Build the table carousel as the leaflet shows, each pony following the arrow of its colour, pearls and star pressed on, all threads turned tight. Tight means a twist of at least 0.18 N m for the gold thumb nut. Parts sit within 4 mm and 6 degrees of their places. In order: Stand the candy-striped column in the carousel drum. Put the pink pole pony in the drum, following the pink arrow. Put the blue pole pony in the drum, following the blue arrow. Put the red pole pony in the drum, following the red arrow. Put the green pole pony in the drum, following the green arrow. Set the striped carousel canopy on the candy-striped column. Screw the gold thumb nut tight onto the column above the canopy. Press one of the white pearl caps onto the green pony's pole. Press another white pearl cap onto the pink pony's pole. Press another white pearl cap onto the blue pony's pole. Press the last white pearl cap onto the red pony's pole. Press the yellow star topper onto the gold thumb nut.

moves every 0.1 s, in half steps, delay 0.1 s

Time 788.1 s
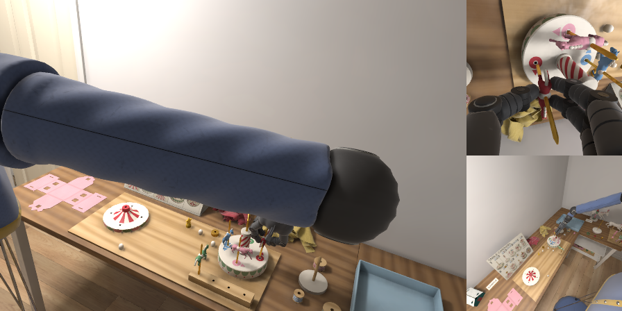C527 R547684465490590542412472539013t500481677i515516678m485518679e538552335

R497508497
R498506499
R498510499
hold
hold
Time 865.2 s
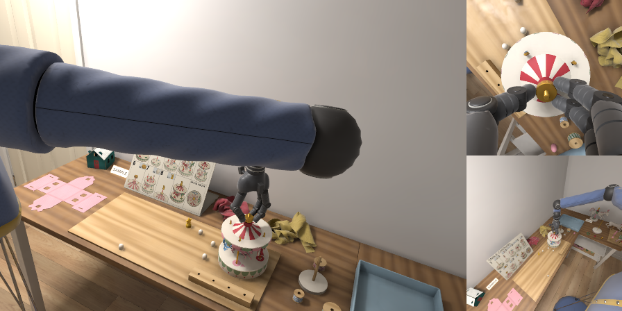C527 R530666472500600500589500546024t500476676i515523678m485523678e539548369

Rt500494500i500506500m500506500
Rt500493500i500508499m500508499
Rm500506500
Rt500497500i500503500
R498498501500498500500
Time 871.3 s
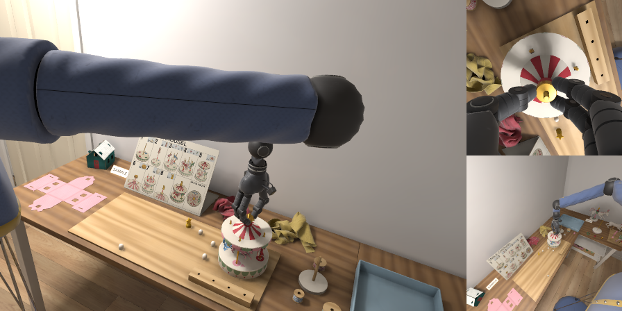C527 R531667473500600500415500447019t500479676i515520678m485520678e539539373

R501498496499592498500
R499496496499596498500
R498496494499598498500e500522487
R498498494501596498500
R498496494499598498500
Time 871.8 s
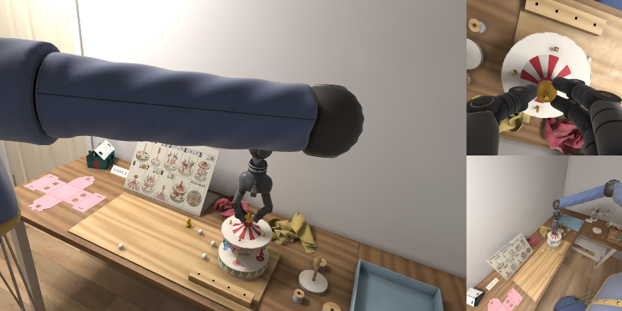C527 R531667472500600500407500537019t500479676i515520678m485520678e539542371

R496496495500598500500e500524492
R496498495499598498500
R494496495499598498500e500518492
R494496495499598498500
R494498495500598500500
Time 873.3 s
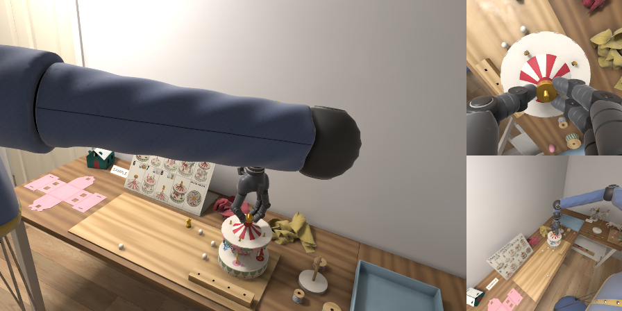C527 R530667472500600500588499547020t500478676i515521678m485521678e539549369

Rt500496500i500503500m500503500
Rt500491500i500509500m500509500
Ri500509500
Ri500506500
Rt500498500i500502500
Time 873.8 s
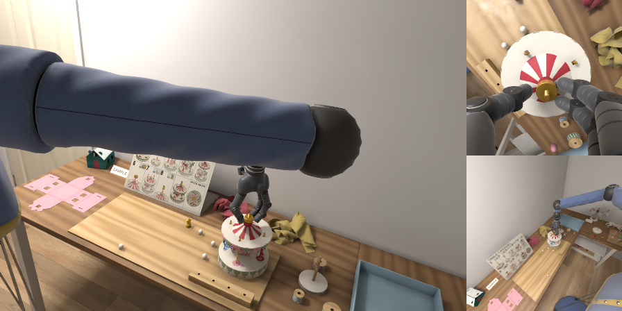C527 R530667471500600500588500547039t500469676i515531678m485530678e539548369

R496496499500492500500
R498496499500470500500
R499498498500444500500
R499498498501422502500e501482504
R499496498501406502500
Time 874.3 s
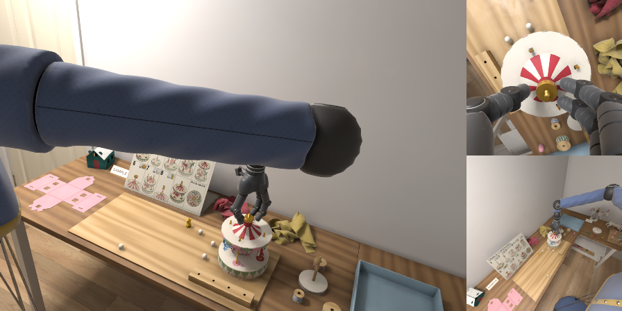C527 R530667471500600500577500564041t500468676i515532678m485531678e539548369

R499496498500402500500
R499496498500402500500
R500496500500400500500e500484513
R500496500500402500500
R500496500500402500500e500478515
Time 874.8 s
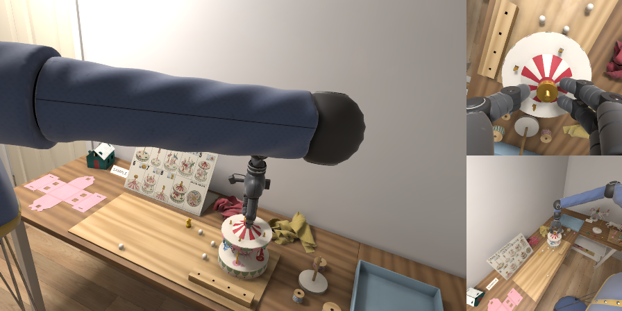C527 R531667471500600500490500599041t500468676i515532678m485531678e539541370

R499500498500402500500
R501496502500402500500
R501496502500400500500e500478515
R499496502500402500500
R499494504500402500500
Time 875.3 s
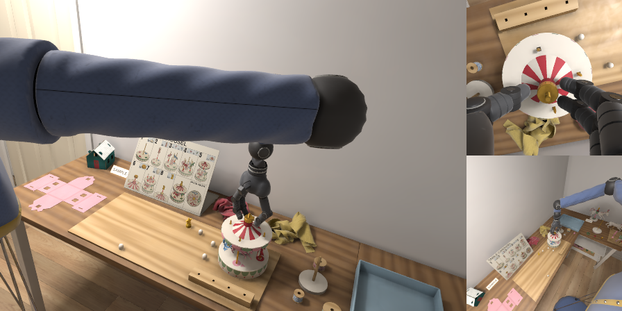C527 R531667471500600500421500561041t500468676i515532678m485531678e539536373

R497496503500402500500e495480518
R499496502500400500500
R496496501500400500500
R497494503500398500500e497476518
R494498502500398500500
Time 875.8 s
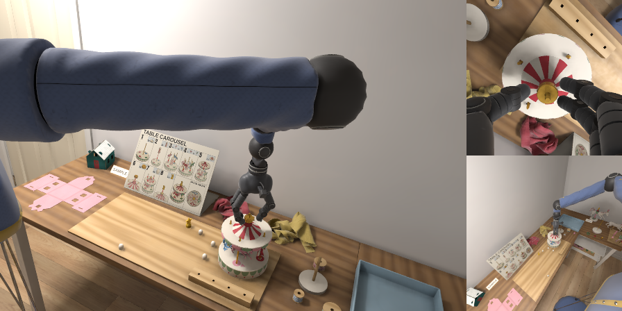C527 R532667472500600500406500465041t500468676i515532678m485531678e538528377

R495498504500398500500e496474520
R494500502498398501500
R495494504500398500500
R494496502501396502500e493472519
R493496498501396502500
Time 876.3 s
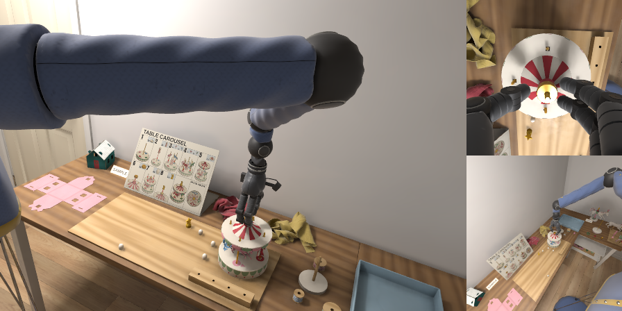C527 R531667473500600500463500407041t500468676i515532678m485531678e537522381

R494494500500398500500
R494496500500398500500e492474521
R493496498500398500500
R495496497500404500500e495486512
R495496497500420500500e505518490
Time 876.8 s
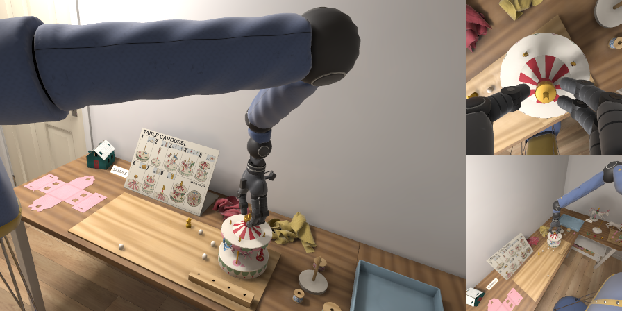C527 R530667473500600500554500416041t500468676i515532678m485531678e534514386

R496498499500446500500t500504500i500495500m500495500e511540480
R497500497500476500500
Rt500504500i500495500m500495500
R496496501500500500500t500504500i500495500m500495500
Rt500504500i500495500m500495500
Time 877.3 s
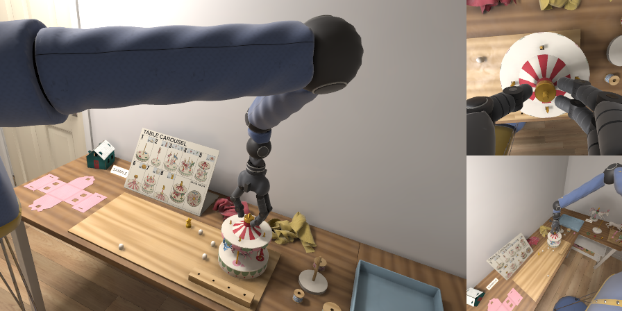C527 R530667472500600500583500445032t500472676i515527678m485526678e536517384

Rt500504501i500495500m500495500
Rt500504501i500495500m500495500
Rt500504500i500499500m500495500
Rt500501500i500499500m500499500
Rt500510496i500492497m500493497
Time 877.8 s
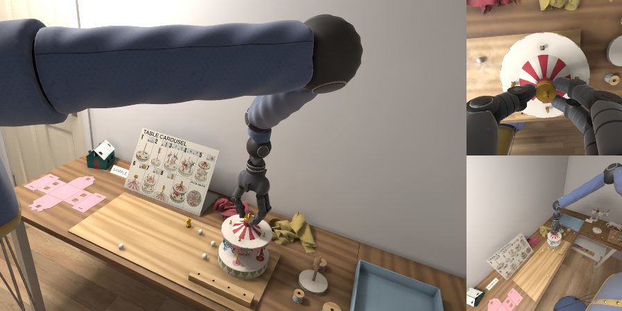C527 R530667472500600500583500445023t500477677i515523679m485521679e536517384

Rt500520491i500484494m500486494
Rt500521491i500483494m500485494
R496496499500510500500m500485495e505522490
R498496501500532500500e510546478
R498496501500558500500t500521491i500483494m500483494
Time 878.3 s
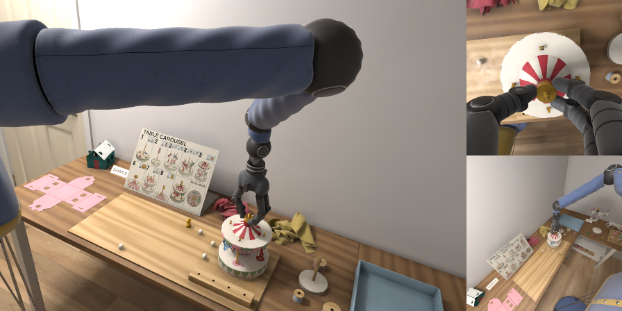C527 R530667473500600500580500440019t500479676i515521678m485520678e536519383

R498496501500582500500t500522490i500482493m500482493
R501498502500598500500t500526488i500480492m500480492
R501498502499602498500t500527488i500479492m500479492
R500498500501602498500e503532489
R502498499501602498500
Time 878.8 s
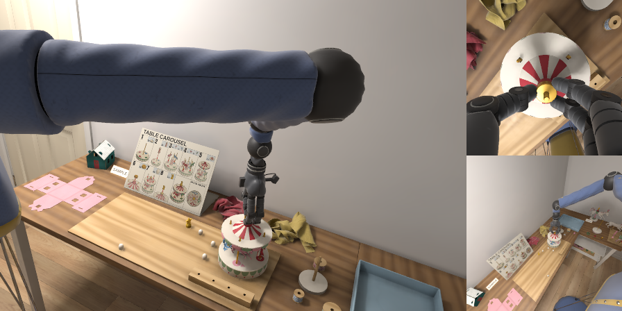C527 R530667473500600500513500401018t500480676i515520677m485520678e538529378

R502498499500602500500t500526488m500479491
R501498498500604500500
R501500498499602498500
R501500498499600498500
R501500496499596498500
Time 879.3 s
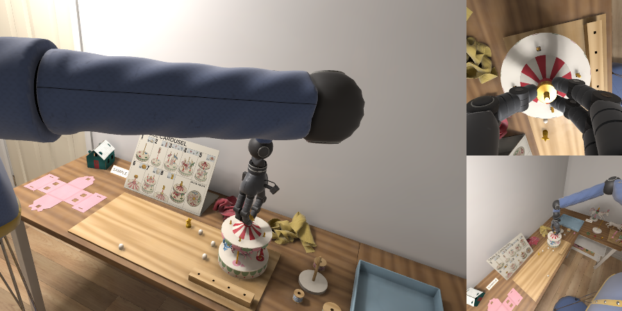C527 R531667473500600500428500431018t500480676i515520678m485520677e538536374

R501500496499592498500e499500498
R499500496499594498500
R499500496499596498500
R498500494499598498500e500522487
R498502494499600498500
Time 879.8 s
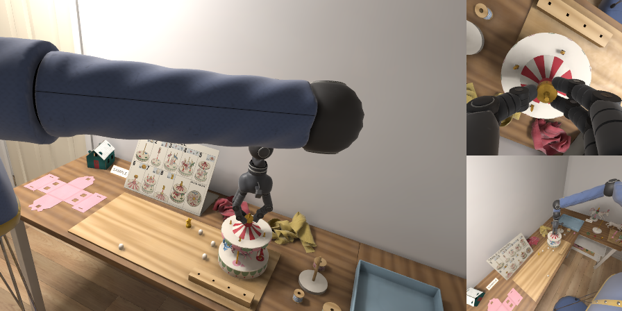C527 R531667472499600500402499519018t500480676i515520678m485520677e539541372

R496502495499598498500
R496502495499598498500e500524492
R496502495499598498500
R494502495499598498500
R495502497499598498500e499524496
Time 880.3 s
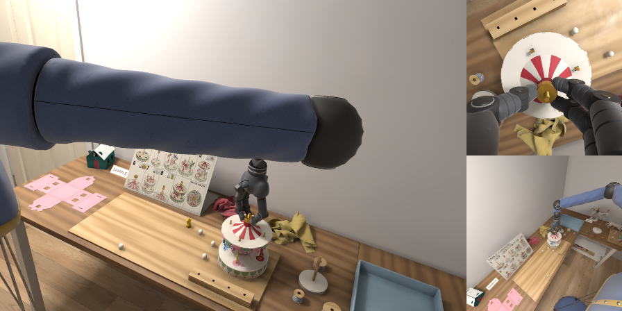C527 R531667471500600501455499589017t500480676i515520678m485520677e539546369

R495504497499598498500
R495504497499598498500
R495504497498588501500e499504504
R495504497498570501500e500480515
R496504499498562499500e500476515
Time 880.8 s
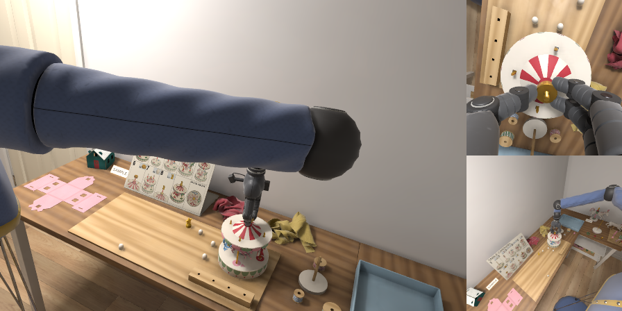C527 R530668471500600501528500596017t500480676i515520678m485520677e539549368

R496504499499560498500
R495504497500560500500
R495504497500560500500
R496504499498560501500e498512507
R496504499498560501500
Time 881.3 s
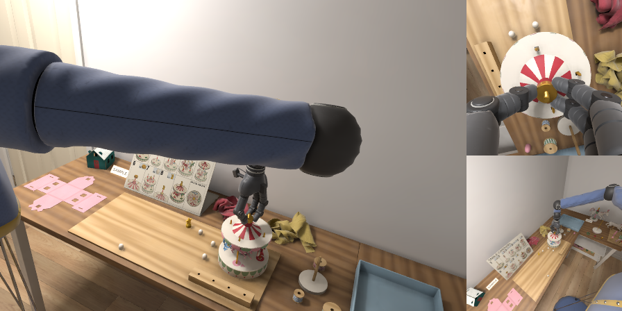C527 R530668472500600501578500563018t500480676i515520677m485520677e539548369

R496504499498544501500
R497504497500522500500
R497504497
hold
Rt500524488i500480492m500479492
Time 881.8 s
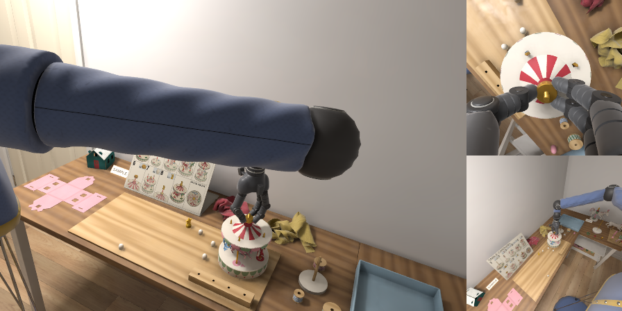C527 R530667472500600501589500546019t500479676i515520678m485520677e539549368

R497502497t500512496i500490497m500490497
R497500497t500499500i500500501m500500501
Rt500499500i500502500m500502500
R495498497t500498500i500503500m500503500
Rt500497500i500504500m500503500
Rt500492500i500508500m500508500
Rt500492500i500508500m500508500
Ri500507500m500505500
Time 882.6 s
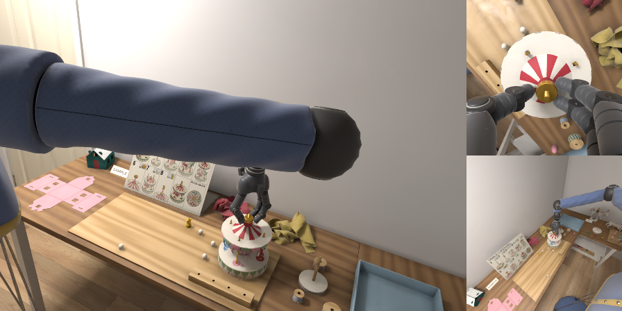C527 R530668471500600500589500546033t500472676i515527678m485527678e539549368

Rt500499500i500502500m500501500
R498494501500474500500t500498500i500501500m500501500
R499492498500434500500
R499492498500408500500e501482510
R499494498500402500500m500501500e501478510
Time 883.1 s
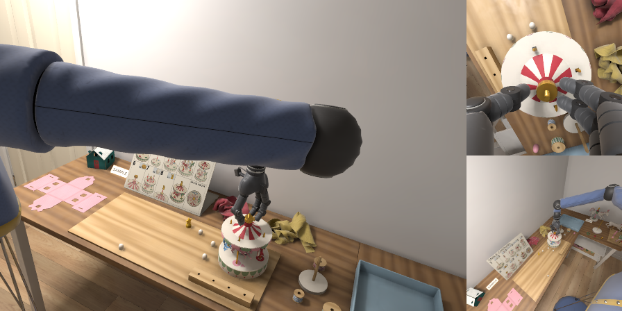C527 R530667471500600500564500577041t500467676i515532678m485531678e539547369

R500496500500406500500t500503500i500497500m500497500
R500496500500440500500t500504500i500495500m500495500
R498498499500476500500t500504500i500495500
Rt500504500i500495500m500495500
Rt500504500i500495500m500496500
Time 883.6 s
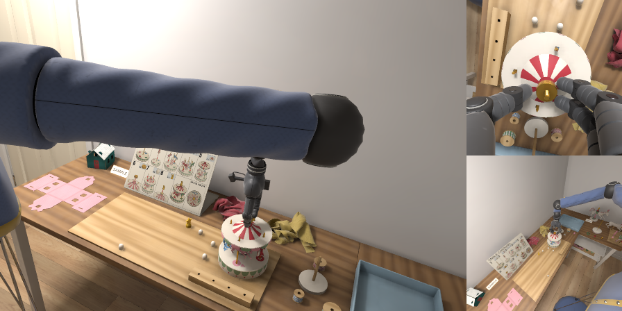C527 R530667471500600500523500597032t500472676i515526678m485526678e539544370

Rt500504500i500495500m500496500
Rt500504500i500499500m500496500
Rt500504500i500501499m500496500
Rt500504500m500501500
Rt500504500m500501500
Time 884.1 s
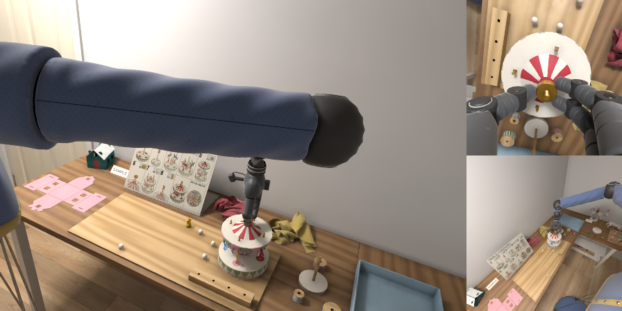C527 R530667471500600500524500597024t500478676i515525678m485522678e539544370

Rt500502499i500498500m500497499
Rt500508497i500492498m500489497
Rt500514494i500487496m500485495
Rt500517493i500486496m500484495
Rt500519492i500486496m500483494
R498498499500506500500t500521491i500484495m500482493
R498500499500512500500t500524489i500482494m500479492
R496502499500514500500t500525488i500481493m500478491
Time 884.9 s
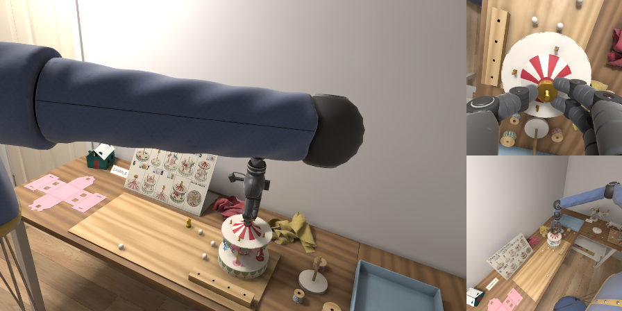C527 R530667471500600500525500597018t500480676i515522677m485520678e539544369

R496504499499516498500i500482493
R496504499499528498500e499506504
R496504501498542501500
R496504501498550501500
R496504499500552500500
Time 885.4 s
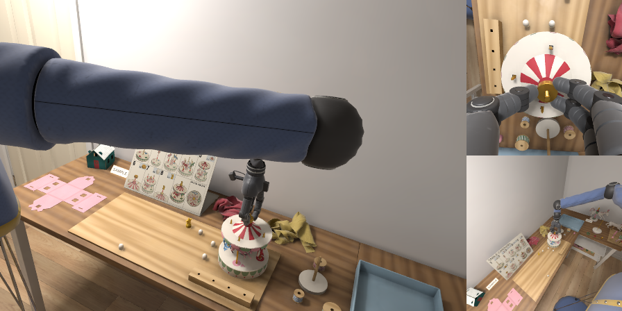C527 R530667471500600500549500587018t500480675i515521677m485520677e539546370

R496504499500554500500
R496504501500554500500e499514502
R496504501499554498500
R496504501499552498500
R496504501500536500500
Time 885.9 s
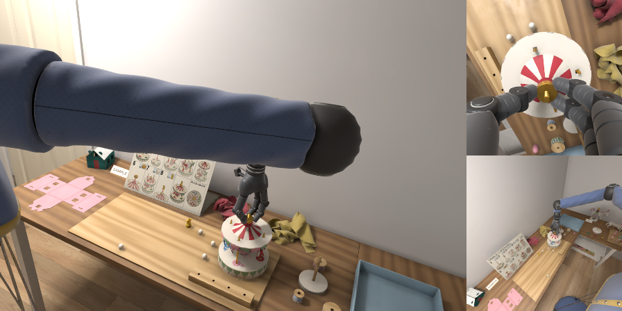C527 R530667472500600500579500561019t500480675i515521677m485521677e539548369

R498504499500518500500
R498502499
R498502499498506501500
hold
hold
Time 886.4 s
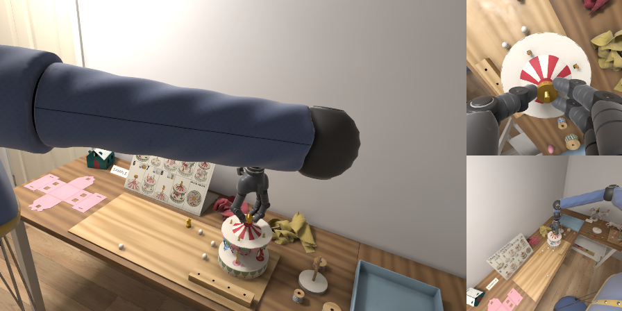C527 R530667472500600500587500549019t500480676i515521677m485522678e539549369

Rt500521491i500487496m500481494
R498500499t500508497i500495499m500493498
R498498499t500499500i500501500m500501500
R499498498t500498500i500502500m500502500
Rt500498500i500503500m500502500
R497496497t500497500i500503500m500503500
R496496499t500492500i500508500m500506500
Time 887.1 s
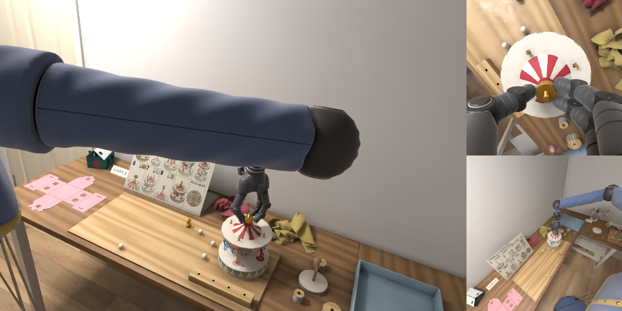C527 R530667472500600500588500548025t500476676i515524677m485524678e539549369

Ri500509501
Ri500505501m500504500
R496490501i500501501
R496470501i500499500e502476499
R494444502t500504500i500495500m500495500e504444505
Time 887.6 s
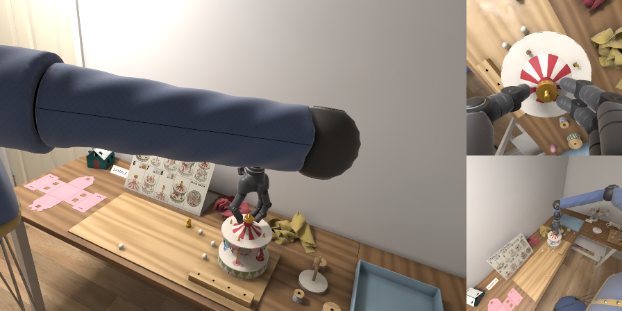C527 R530667472500600500588500547040t500468676i515532678m485530678e539549369

R480422510500496500500i500495500e501438510
R458416521499488498500i500495500m500495500e499452519
R424432539499478498500t500504501i500495500m500496500e495466545
R400466551497466497500i500496500m500497500e489478574
R394504559497458497500t500501500i500499500e484488593
